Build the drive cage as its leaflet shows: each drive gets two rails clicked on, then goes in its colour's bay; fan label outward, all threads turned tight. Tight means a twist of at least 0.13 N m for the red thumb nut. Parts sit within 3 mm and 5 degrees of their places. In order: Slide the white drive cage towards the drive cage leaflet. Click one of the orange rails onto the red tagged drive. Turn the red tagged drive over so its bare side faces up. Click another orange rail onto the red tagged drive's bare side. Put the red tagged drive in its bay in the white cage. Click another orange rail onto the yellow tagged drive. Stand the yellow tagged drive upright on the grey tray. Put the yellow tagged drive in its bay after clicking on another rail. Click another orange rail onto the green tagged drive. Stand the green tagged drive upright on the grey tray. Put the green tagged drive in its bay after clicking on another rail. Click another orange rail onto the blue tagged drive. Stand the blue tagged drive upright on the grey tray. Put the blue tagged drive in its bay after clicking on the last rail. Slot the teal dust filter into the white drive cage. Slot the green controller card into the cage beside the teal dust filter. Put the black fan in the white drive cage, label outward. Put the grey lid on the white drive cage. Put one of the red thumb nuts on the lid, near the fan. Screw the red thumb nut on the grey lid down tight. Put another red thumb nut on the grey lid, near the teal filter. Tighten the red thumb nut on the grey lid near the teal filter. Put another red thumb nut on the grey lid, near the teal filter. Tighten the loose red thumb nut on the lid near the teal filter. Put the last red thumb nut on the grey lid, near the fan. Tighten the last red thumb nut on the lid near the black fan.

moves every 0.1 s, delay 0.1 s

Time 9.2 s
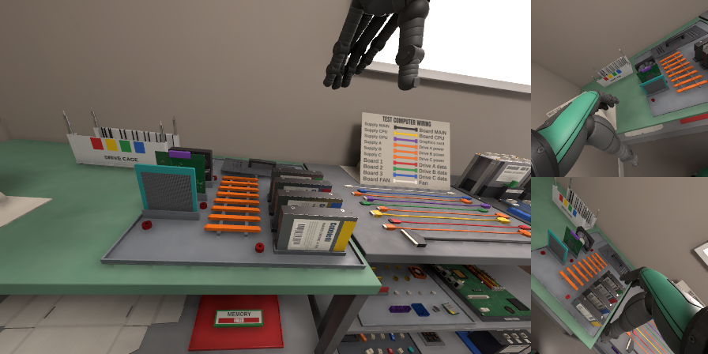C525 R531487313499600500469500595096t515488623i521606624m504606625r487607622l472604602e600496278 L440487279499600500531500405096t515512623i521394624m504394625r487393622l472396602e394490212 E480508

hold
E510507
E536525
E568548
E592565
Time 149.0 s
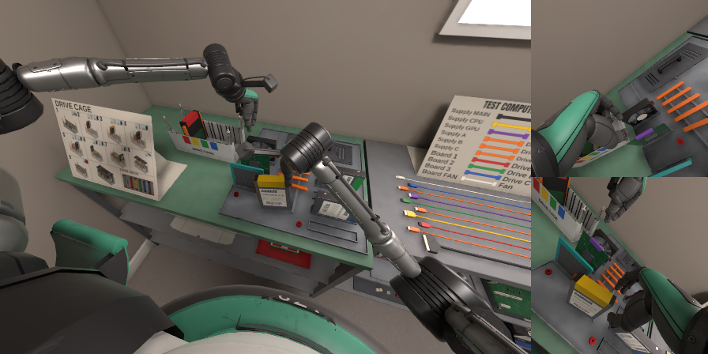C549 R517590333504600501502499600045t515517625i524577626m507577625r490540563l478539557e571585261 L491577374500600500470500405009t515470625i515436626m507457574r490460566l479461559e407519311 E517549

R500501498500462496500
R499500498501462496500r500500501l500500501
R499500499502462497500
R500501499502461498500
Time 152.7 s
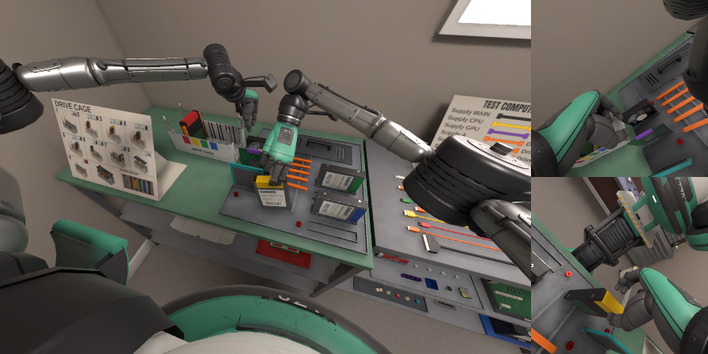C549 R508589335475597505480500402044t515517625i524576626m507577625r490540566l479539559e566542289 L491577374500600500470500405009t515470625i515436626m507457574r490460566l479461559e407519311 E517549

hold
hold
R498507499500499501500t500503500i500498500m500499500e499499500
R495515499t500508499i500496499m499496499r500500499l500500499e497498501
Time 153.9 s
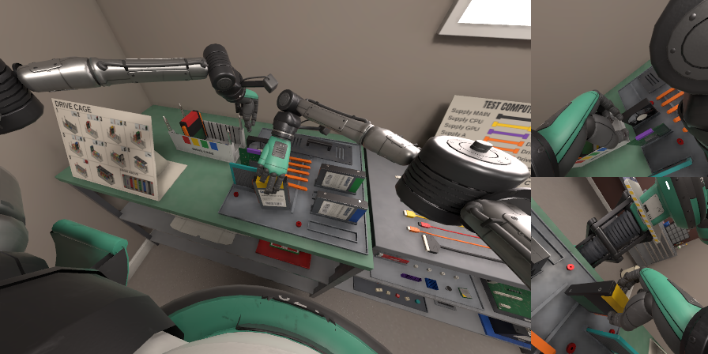C549 R505599335474596505482501402039t515519624i524573626m506574625r490540566l478539560e563542290 L491577374500600500470500405009t515470625i515436626m507457574r490460566l479461559e407519311 E517549

Rt500505500i500494500m500495500
R499500499500499500500t500504500i500494500m500495500
Rt500504500i500494500m500495500
R500500500t500505500i500494500m500495500
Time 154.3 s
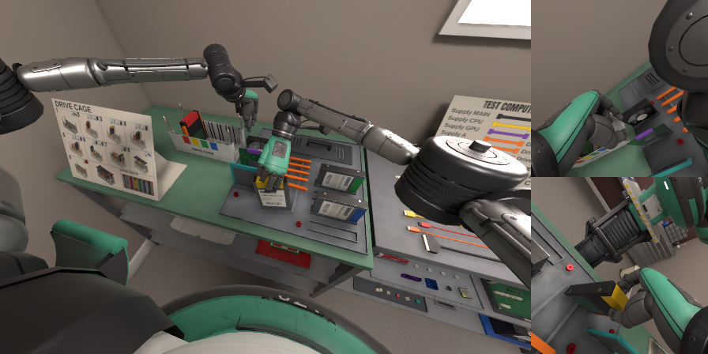C549 R505599335474596505482500402026t515526625i524566626m506567625r490540566l478539560e562542290 L491577374500600500470500405009t515470625i515436626m507457574r490460566l479461559e407519311 E517549

Rt499500500i500499499m500495500
Rt500502499i500497499m500499500
Rt500512497i499493498m500497498r500500498l501500499
R500499500t502523493i498488497m499493496r500500497l501500497
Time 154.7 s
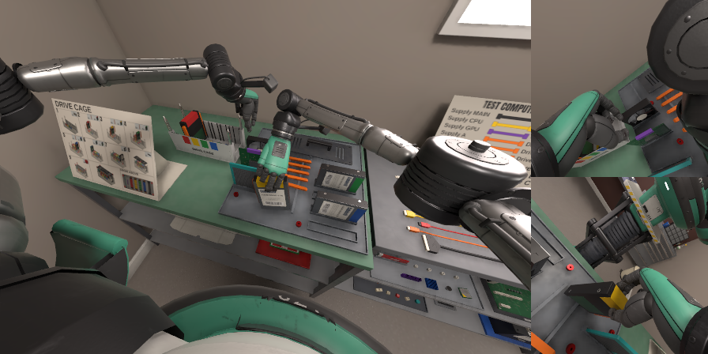C549 R505599335474596505482500402023t515525625i524564626m507564626r490540566l478539560e562542290 L491577374500600500470500405009t515470625i515436626m507457574r490460566l479461559e407519311 E517549

R502494499t502528490i497485495m499489495
R505488499501501500500t502527491r500500497l501500497
R506483498501505501500i498484495r500500497l501500497
R508483496501510501500r500500497
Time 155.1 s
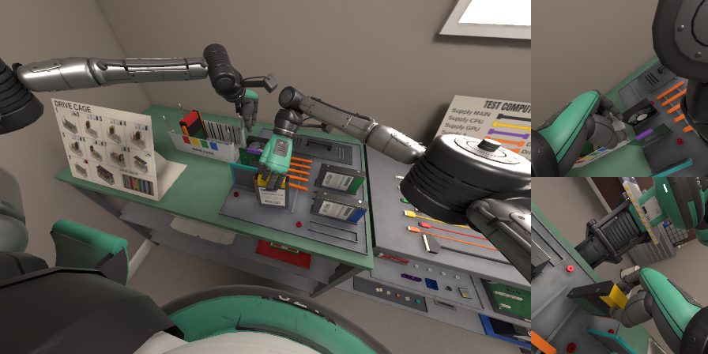C549 R506596335474596506480501402020t515528624i523564626m506564625r490540563l479539557e564542289 L491577374500600500470500405009t515470625i515436626m507457574r490460566l479461559e407519311 E517549

R510487494501518502500r500500497l500500498
R511492493502526503500r500500497l500500498
R511495492502530503500e549505480
R511495492502531504500r500501498l500501498e547503477
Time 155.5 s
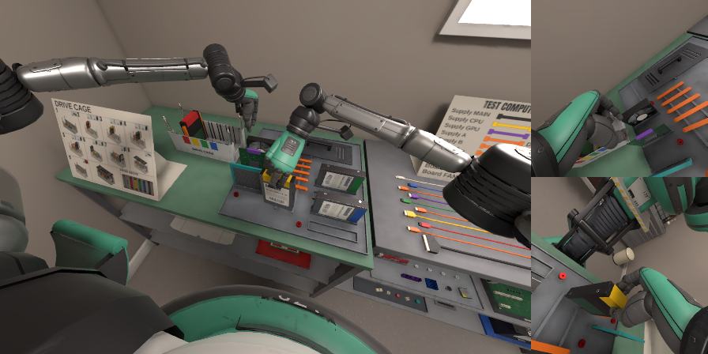C549 R511592333475595516451502413020t515528624i525563626m506564625r491540559l479539554e580543285 L491577374500600500470500405009t515470625i515436626m507457574r490460566l479461559e407519311 E517549

R510495493503531504500e543502475
R509495493503531504500e538501474
R508496493502531503500r499501499l500501499e534498474
R507497493501531503500e529495476
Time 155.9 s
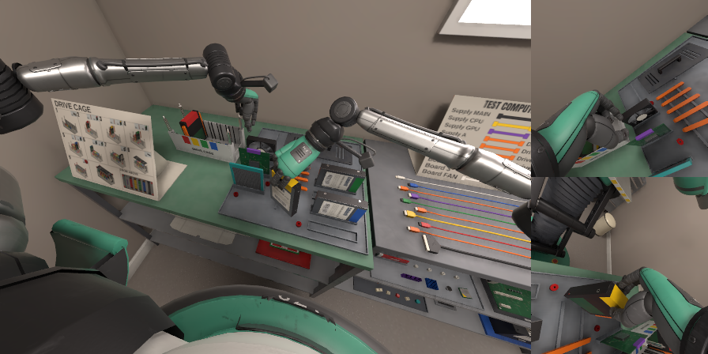C549 R515591331482594530417502444020t515528624i525563626m506564625r491540558l479540552e598544275 L491577374500600500470500405009t515470625i515436626m507457574r490460566l479461559e407519311 E517549

R505497494501531502500
R502496495500531502500r500501499l500501499
R499496496500531502500
R498497496499532501500
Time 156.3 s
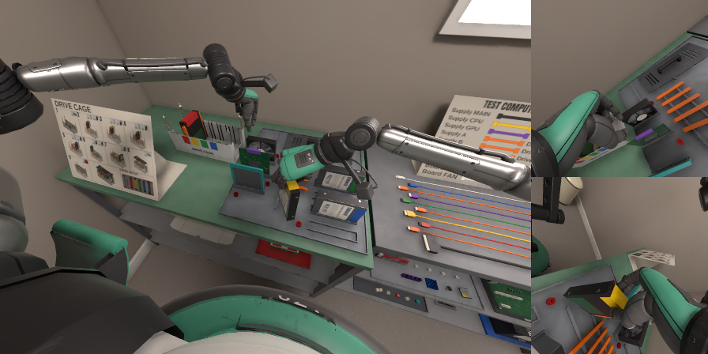C549 R518591329495593536401499488020t515528624i525563626m506564625r490541557l478541551e608541266 L491577374500600500470500405009t515470625i515436626m507457574r490460566l479461559e407519311 E517549

R497498496498532500500t503526491i497484494r500502499
R497497496498531500500
R497497497498531501500
R498497498498532501500
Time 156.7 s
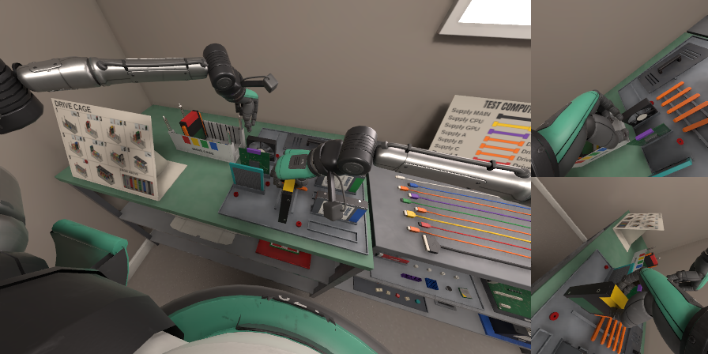C549 R517591328509594533404499529020t515528624i525563626m506564625r490543556l478542551e609539265 L491577374500600500470500405009t515470625i515436626m507457574r490460566l479461559e407519311 E517549

R500498497499532501500
R502498497499532501500
R505499496499532501500e488506510
R508499495499532501500e488505510
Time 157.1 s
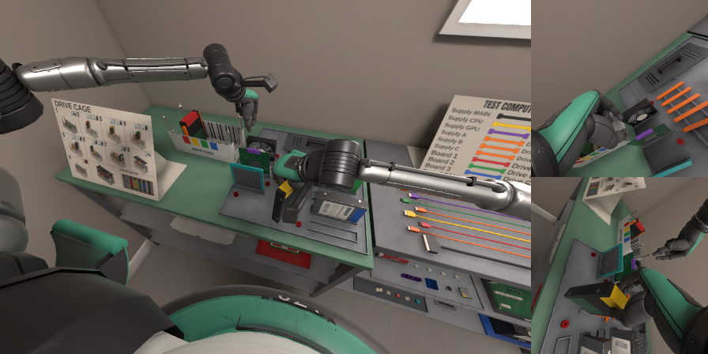C549 R518591326521595522432498574020t515528624i525563626m506564625r490543556l478542551e605543268 L491577374500600500470500405009t515470625i515436626m507457574r490460566l479461559e407519311 E517549

R512500494498532501500e488507509
R514501493498531501500e489509507
R514501494499531501500e488508507
R514501494499532501500e487508508
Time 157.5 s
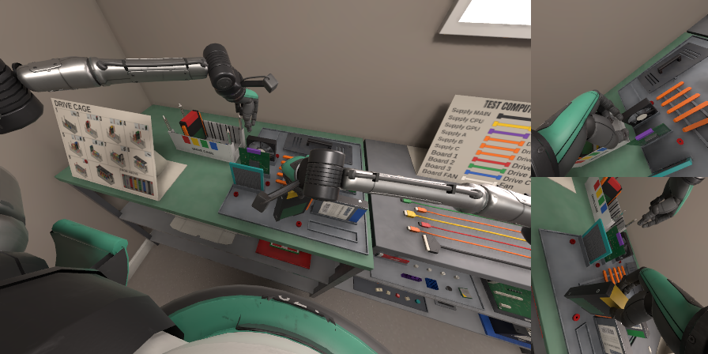C549 R523592323525596508473499596020t515528624i525563626m506564625r490543556l478542551e601546271 L491577374500600500470500405009t515470625i515436626m507457574r490460566l479461559e407520311 E517549

R514501493498532501500e487509507
R514501494498530501500e488509506
R512500495498525500500e490506505
R509501496498518500500t504526490e493500505
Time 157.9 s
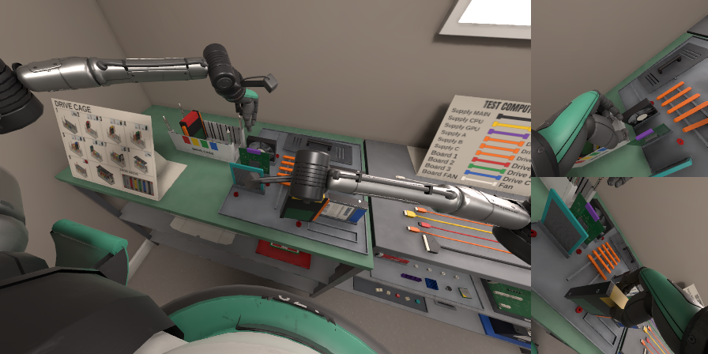C549 R528593321523597497513500599020t515528624i525563626m506564625r490543556l478542551e596550274 L491577374500600500470500405009t515470625i515436626m507457574r490460566l479461559e407519311 E517549

R504499497499509500500e497496504
R501498499
hold
hold
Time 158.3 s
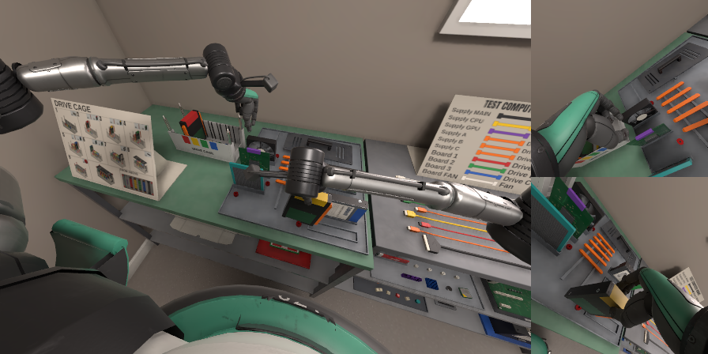C549 R531593319522597492530501595020t516528624i525563626m506564625r490543556l478542551e595550275 L491577374500600500470500405009t515470625i515436626m507457574r490460566l479461559e407519311 E517549

hold
R507499497501501506500
R514500495503502511500
R516503495504502512500
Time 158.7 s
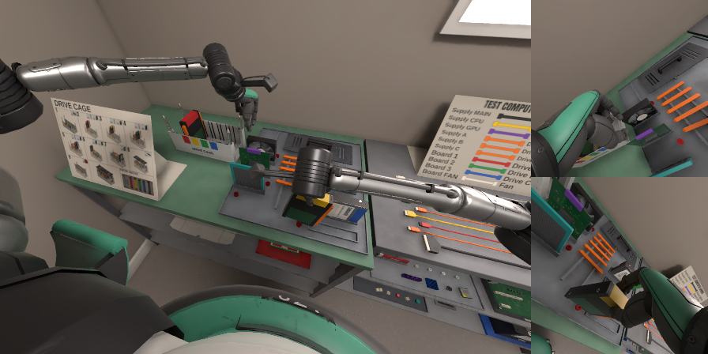C549 R532594319519598492530502595020t516528624i525563626m506564625r490543556l478542551e597550273 L491577374500600500470500405009t515470625i515436626m507457574r490460566l479461559e407519311 E517549

R514504495504501510500
R518504493504500512500
R525503492504500516500
R530503490505500518500e538491441
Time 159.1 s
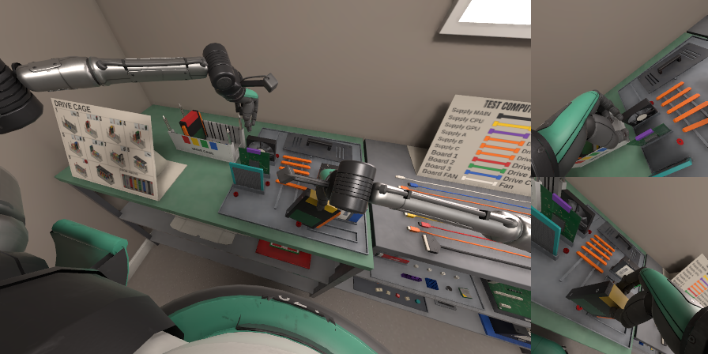C549 R540596316499600499531501595020t516528624i525563626m506563625r490543556l478542551e609552261 L491577374500600500470500405009t515470625i515436626m507457574r490460566l479461559e407519311 E517549

R531505489505500518500e534486437
R530507489506500518500e526484436
R529510490506501519500e519482438
R528516490505501519500e512481444
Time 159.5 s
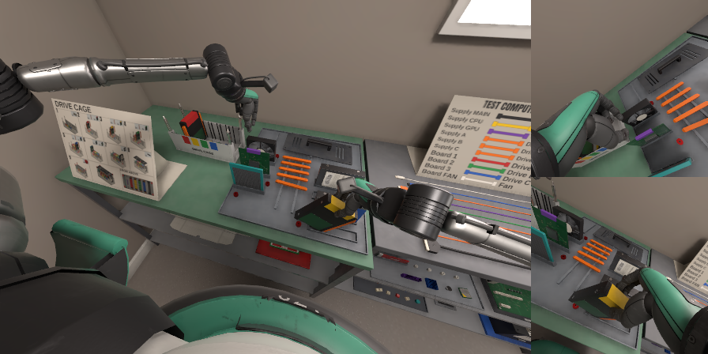C549 R550599313476597507531501595020t515528624i525563626m506563624r490543556l478542551e622548234 L491577374500600500470500405009t515470625i515436626m507457574r490460566l479461559e407519311 E517549

R526522491504500519500 L501501500
R525527492504500519500 L509504497
R522532492504501519500t502527491i497486495 L520508492
R517532494503501517500 L533513486
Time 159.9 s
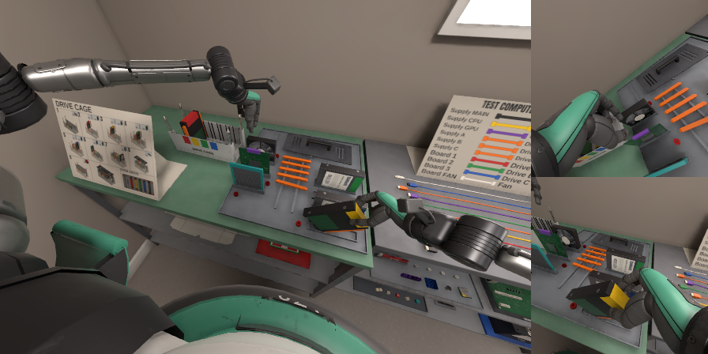C549 R562604311451586516531500595020t516527624i525562625m506562624r490543556l478542551e626539214 L493577374500600500470500404009t515470625i515436626m507457574r490460566l479461559e408520312 E517549

R512529495503500515500 L541516481
R507523497503500512500e499506499 L544518479e534501517
R504520496502500509500e500505502 L544519478e537501516
R502516499502500508500e498512500 L541524479
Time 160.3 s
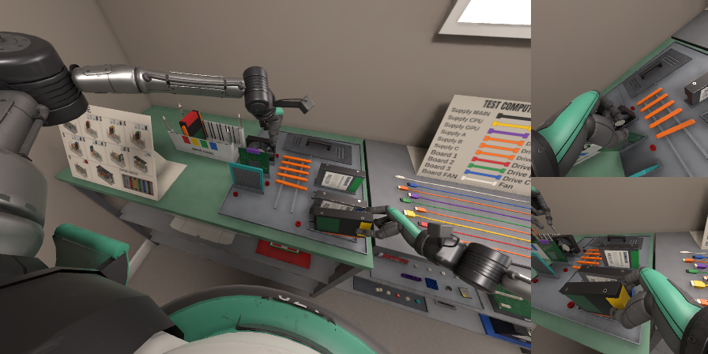C549 R569613308434572521531501595020t514527624i524562625m506563624r490543556l478542551e625538208 L509584365500600500470500405009t515470625i515436626m507457574r490460566l479461559e419521318 E517549

R502514498501500507500 L535532481
R500510497500500504500 L525541487
L515549492
L506552496501500500500e515525502
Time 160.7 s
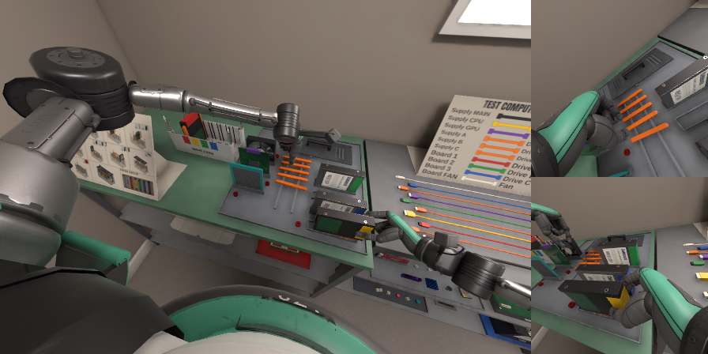C549 R570618307427564523530501595020t515528624i524562625m506563625r490543556l478542551e625542207 L525600357500600500470500404009t515470625i515436626m507457574r490460566l479461559e434526323 E517549

L501552499e514522501
L499542500500500500500e508521499
R500503499 L498530500e505517499
L499515500
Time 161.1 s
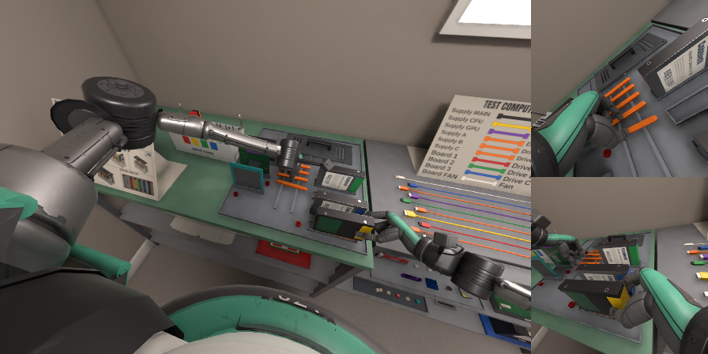C549 R570618307427564523530501595020t515528624i524562625m506563625r490543556l478542551e625542207 L526620356500600500471500404009t515470625i515436626m507457574r490460566l479461559e440537323 E517549

hold
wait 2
Rm500489495
hold
L500501500
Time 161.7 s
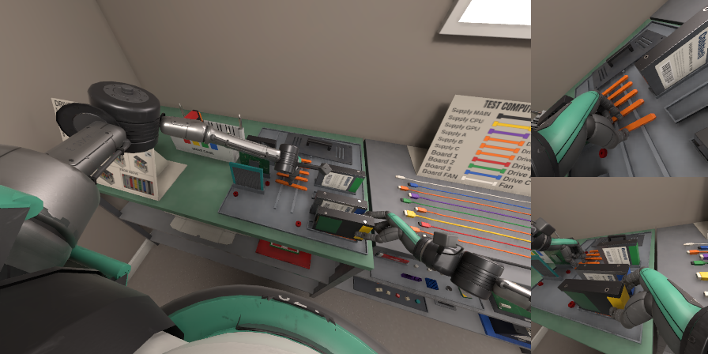C549 R570618307427564523530501595020t516528624i524563625m507563625r490543556l478542551e625542207 L526623356500600500470500404009t515470625i515436626m507457574r490460566l479461559e441538323 E517549

L501507498500504500500
L501512495500507500500
L500513496500505500500
L500511498
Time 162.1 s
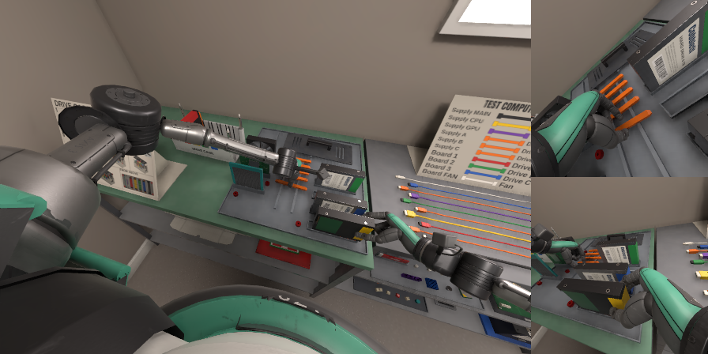C549 R570618307427564522531502595020t515527624i524562625m507563625r490543556l478542551e625543207 L526626355500600500465500406009t515470625i515436626m507457574r490460566l479461559e440540323 E517549

L500507500
L500502500t500496500i500504500
L500499500500501500500t500494500i501507500
Lt500494500
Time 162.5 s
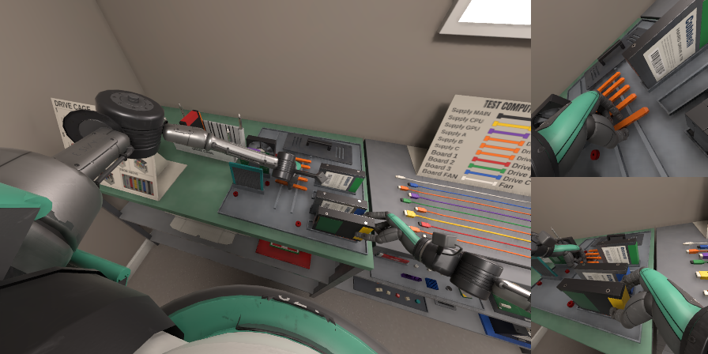C549 R570618307427564522531502595020t515527624i524562625m507563625r490543556l478542551e625543207 L527629355500600500464500407006t515468625i515438626m507457574r490460566l479461559e441542322 E517549

Lt500494500i501507500
Lt500497499i500504499
L500500500500499500500t501493497i501508497m500500499r500500499l500500499
L500499500t501489496i502512495m500500497r500500497l500500497
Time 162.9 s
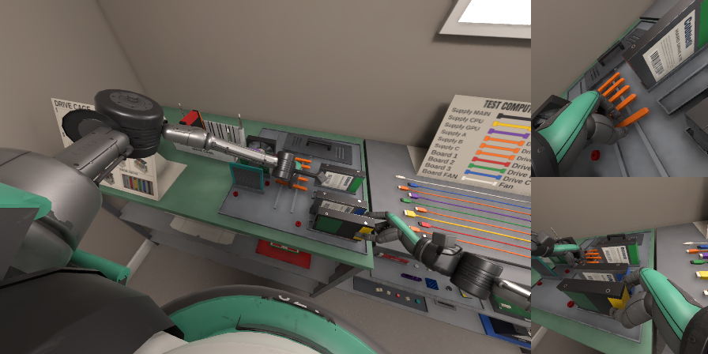C549 R570618307427564523531502595020t515527624i524562625m507563625r490543556l478542551e625543207 L527628355500600500463500407001t515465625i516442627m506457574r490460566l479461559e440541322 E517549

L500491499t501487495i502512495
L499481499t501487496i502512496m500500497r500500497e495488501
L499469500m500500497r500500497l501499498e494480502
L499459500t502488497m500500497l501499498e490478501
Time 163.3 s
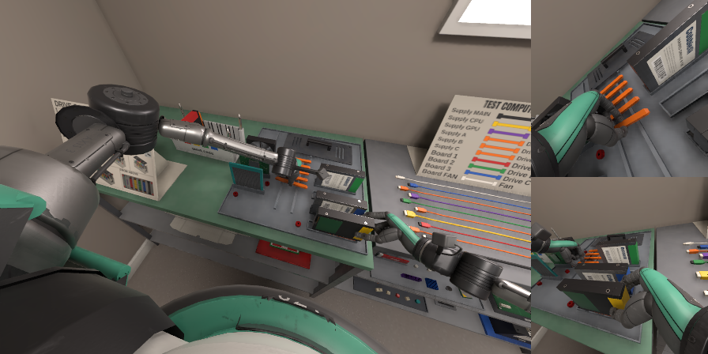C549 R570619307427564522531502595020t515527624i524562625m507563625r490543556l478542551e625543207 L526623354500600500464500407000t515464624i516443626m507457571r490460562l479461556e440540323 E517549

L498452500m500500497r500500497l501499498e487477500
L498448500t502488496m500500497r500499497l500500498e487473499
L501449494e492474499
Rm499488494 L506453485m500500497r500499498l500500498e497476499
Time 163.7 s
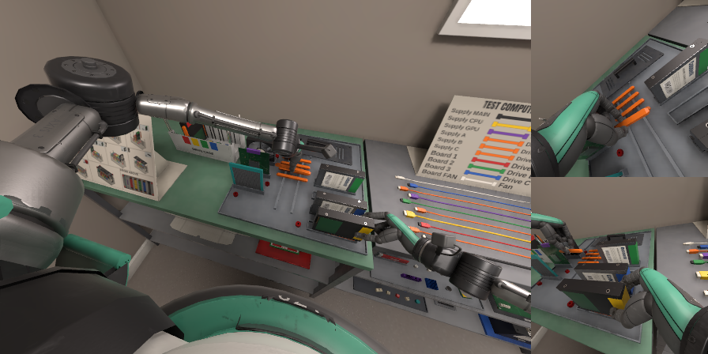C549 R570619307427564522531502595020t515527624i524562625m507563625r490543556l478542551e625543207 L526605355500600500464500407000t515464625i516443626m507456567r490460559l479460554e435529323 E517549

L514472471499499500500
L522488459499498500500
L526500452498497501500m500499498r499499499l500499499
L527503452498497501500e536500503
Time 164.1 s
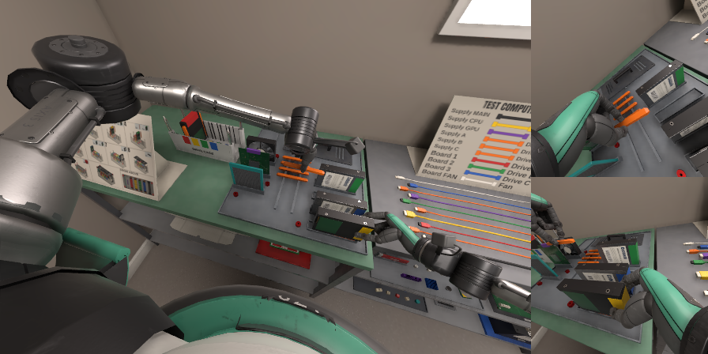C549 R570619307427564522531502595020t515527624i524562625m507563624r490543556l478542551e625543207 L532592340500600500466500406000t515464624i516442626m507456565r490459557l479460552e438523323 E517549

L526504452499498501500
L526503453499498501500r500499499l500499499
L530508457
L533511464499499500500e545510494
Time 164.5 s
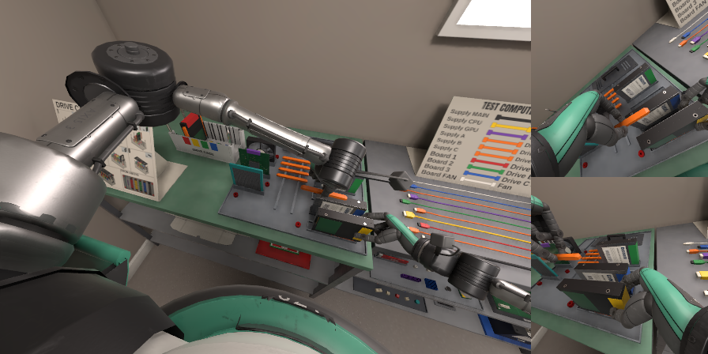C549 R570620307427564522531502595020t515527624i524562625m507563624r490543556l478542551e625544208 L542594322499600498469498405000t515464624i516442626m507455563r490458557l478459551e454525324 E517549

L530512476e537509493
L524511488e527509493
Ri498487496 L514505496
hold
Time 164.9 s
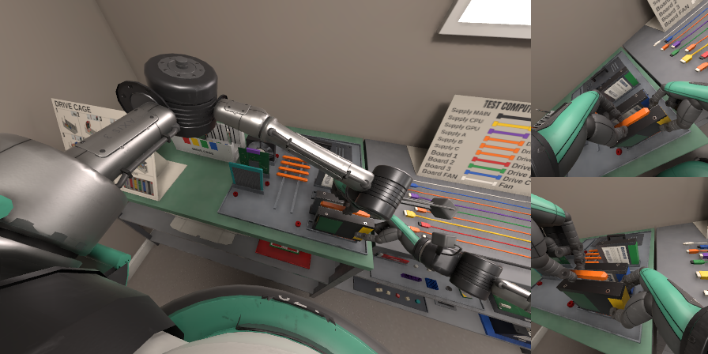C549 R570619307427564522531502595020t515527624i524562625m507563624r490543556l478542551e625543207 L555599310499600497470497405000t515464624i516442626m507455563r490458556l478458551e470529321 E517549

hold
L499500500
hold
hold
L500501495501499499500
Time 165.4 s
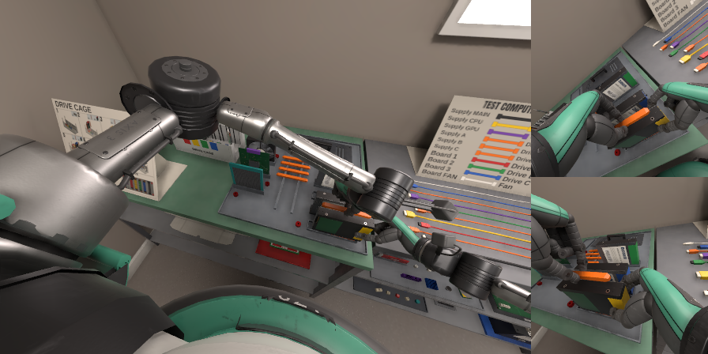C549 R570619307427564522531502595020t515527624i524562626m507563624r490543556l478542551e625543207 L556599310499600497470497405000t515464624i516442626m507455563r490458556l478458551e471529320 E517549

L500503491502497498500
L501505490502497498500
L501505492502498498500
L500505496
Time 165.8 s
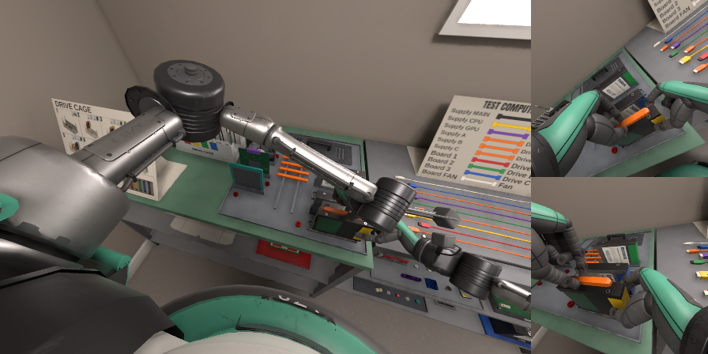C549 R570619307427564522531502595020t515527624i524562626m507563624r490543556l478542551e625543208 L556601308501600499473499404000t515464624i516442626m507455563r490458556l478458551e473530320 E517549

L500504498
L500502499
hold
hold
